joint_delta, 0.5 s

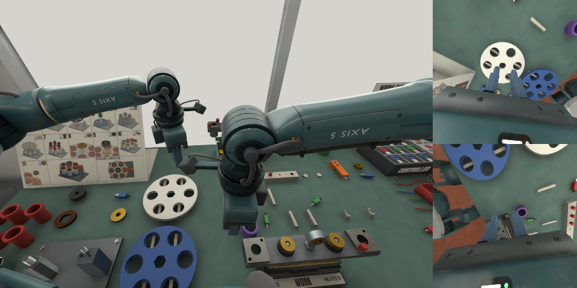R joints 108 12 -97 116 -76 78 2, 300 26 152, 0 3 -100, 98 19 1, 28. L joints 96 49 -88 107 -84 95 5, 441 203 159, 1 0 -100, -81 -59 0, 23. Torso joints 400. Base. Camera 114 19 482, 78 17 -60, 22 -98 0

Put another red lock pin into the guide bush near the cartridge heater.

R495633443431488510531500 B500500500
